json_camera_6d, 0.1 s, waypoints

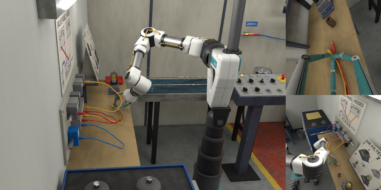R -162 78 1664, -56 46 69, 53 84 -13, 6, tips 0 -18 199, 5 -1 197, -5 1 197. Base. Camera 1656, 4 -91 -41
{"arm": {"position": [-0.162, 0.078, 1.664], "rotation": [0.641, -0.292, 0.710, 0.528, 0.839, -0.132], "gripper": 0.006, "thumb": [0.000, -0.018, 0.199], "index": [0.005, -0.001, 0.197], "middle": [-0.005, 0.001, 0.197]}, "base": [0.000, 0.000, 0.000]}

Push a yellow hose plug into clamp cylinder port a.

{"arm": {"position": [-0.161, 0.078, 1.664], "rotation": [0.641, -0.292, 0.710, 0.528, 0.839, -0.132], "gripper": 0.003, "thumb": [0.000, -0.018, 0.199], "index": [-0.003, -0.002, 0.194], "middle": [0.002, -0.001, 0.194]}, "base": [0.000, 0.000, 0.000]}
